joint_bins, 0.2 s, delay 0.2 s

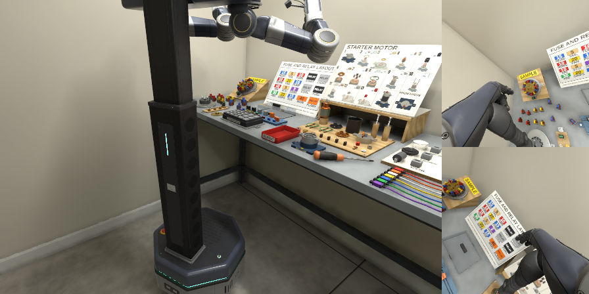R joints 73 77 -49 103 70 -98 17, 464 -374 1236, 0 0 -100, 100 0 0, 96, tips 15 -12 123, 21 106 124, 4 106 125, -13 107 122, -28 104 102. L joints -57 91 51 94 -72 -98 -29, 518 92 1293, 0 0 -100, -100 0 0, 72, tips 15 12 123, 15 -106 124, 6 -44 75, -10 -40 67, -21 -39 60. Torso joints 701. Base. Camera -862 -655 1267, 79 46 -40, 50 -87 -1

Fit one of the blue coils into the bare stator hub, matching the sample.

128 128 128 127 128 129 127 255 128 128 128 128 128 128 128 128 128 128 128 128 128 128 128 128 128 128 127 128 128 129 155 128 120 129 128 137 129 128 128 128 128 128 128 128 128 128 128 128 128 128
